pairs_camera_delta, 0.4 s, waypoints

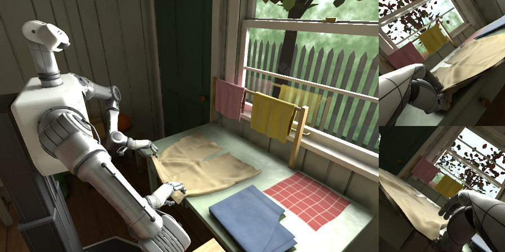R -61 319 1043, 51 45 73, 54 -83 13, 51, tips 13 17 134, 25 85 135, 6 84 135, -11 85 131. L -208 182 1300, 41 76 51, -88 48 1, 0, tips 20 -55 129, 23 -68 137, 5 -60 134, -11 -57 132. Base. Camera 1598, -2 -89 -46

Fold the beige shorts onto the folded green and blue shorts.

R: position x=+8 y=-36 z=-26 rotation rx=-5.7 ry=-4.3 rz=+4.4 grip=+6 thumb thumb_x=-1 thumb_y=-3 thumb_z=+0 index index_x=+0 index_y=+3 index_z=+0 middle middle_x=+0 middle_y=+3 middle_z=+0 ring ring_x=+0 ring_y=+3 ring_z=+0 | L: position x=+0 y=+0 z=+0 rotation rx=-0.1 ry=+0.0 rz=+0.1 thumb thumb_x=+2 thumb_y=-24 thumb_z=-15 index index_x=-1 index_y=+29 index_z=-12 middle middle_x=+0 middle_y=+9 middle_z=-4 ring ring_x=+0 ring_y=+0 ring_z=+0
